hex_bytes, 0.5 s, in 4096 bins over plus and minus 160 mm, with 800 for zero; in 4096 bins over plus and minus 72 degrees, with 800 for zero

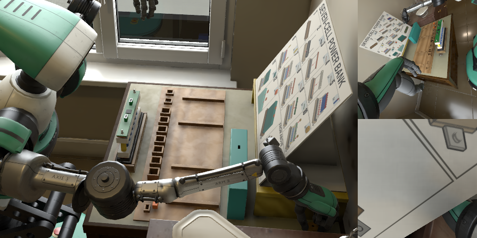R 301 890 768, 4 100 -6, 100 -3 9, 16, tips 15 29 124, 24 60 125, 6 61 125, -10 40 59, -21 40 54. L -105 692 1404, 0 100 0, -54 0 84, 28, tips 15 -25 125, 24 -68 126, 6 -68 126, -10 -40 66, -22 -39 60. Base. Camera 1714, 0 61 79, 100 0 0

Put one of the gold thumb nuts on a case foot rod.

7F57F773C800800800FD68008008008008008008008008008018087F07FC80F7EF800800800800800800B5C800800800800800800800800800800800800800800800800800800
